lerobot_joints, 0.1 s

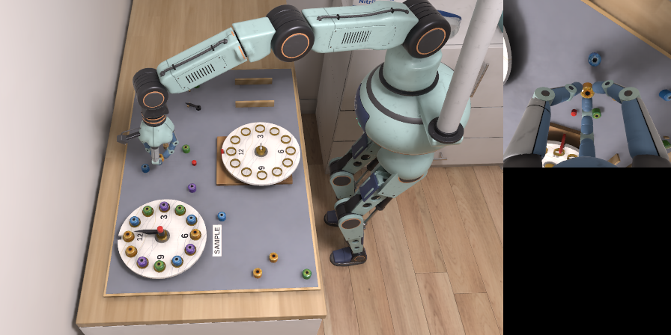R joints -16 68 35 -1 68 110, 683 200 61, 6 2 -100, -7 -100 -2, 17, tips 0 -17 146, 16 9 146, -13 8 146. Torso joints 309. Base. Camera 469 1031 1126, -3 -59 -81, -100 4 0
{"j1.pos": -16.0, "j2.pos": 68.3, "j3.pos": 35.4, "j4.pos": -1.4, "j5.pos": 67.7, "j6.pos": 110.3, "grip.pos": 12, "thumb_x.pos": 0.0, "thumb_y.pos": -16.5, "thumb_z.pos": 146.1, "index_x.pos": 15.6, "index_y.pos": 8.7, "index_z.pos": 145.9, "middle_x.pos": -13.1, "middle_y.pos": 7.6, "middle_z.pos": 146.1, "t1.pos": 308.8, "forward.pos": 0.0, "left.pos": 0.0, "turn_left.pos": 0.0}

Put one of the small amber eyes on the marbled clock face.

{"j1.pos": -16.5, "j2.pos": 58.3, "j3.pos": 50.6, "j4.pos": -1.6, "j5.pos": 62.7, "j6.pos": 111.0, "grip.pos": 1, "thumb_x.pos": 0.0, "thumb_y.pos": -9.1, "thumb_z.pos": 143.1, "index_x.pos": 5.6, "index_y.pos": 3.4, "index_z.pos": 141.4, "middle_x.pos": -3.0, "middle_y.pos": 1.3, "middle_z.pos": 140.9, "t1.pos": 308.9, "forward.pos": 0.1, "left.pos": 0.0, "turn_left.pos": 0.0}
